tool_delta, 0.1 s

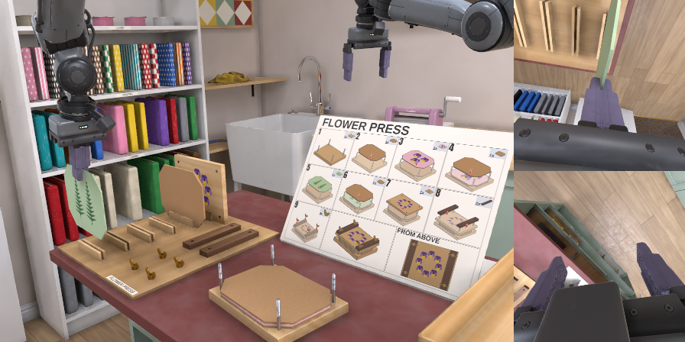R 291 86 1292, -1 99 16, 97 -3 24, 94. L -371 235 925, -15 97 17, -73 1 -68, 2. Base. Camera 1286, -1 26 97, 100 4 0

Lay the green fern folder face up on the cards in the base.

R500500500 L515498486507489516498 B500500500
